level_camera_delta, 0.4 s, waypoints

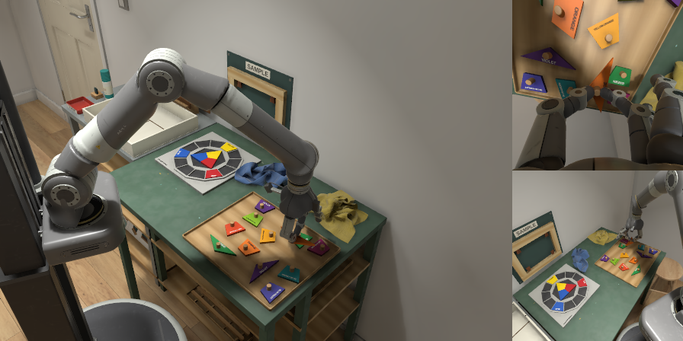R 130 916 924, 2 100 2, 54 -3 84, 8, tips 0 -18 175, 30 98 175, 0 14 177, -30 98 175. Camera 1009, 1 60 80, 100 -2 0

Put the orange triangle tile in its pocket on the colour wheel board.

R446474600500455500492t500509496i500497501m500487495r500497501
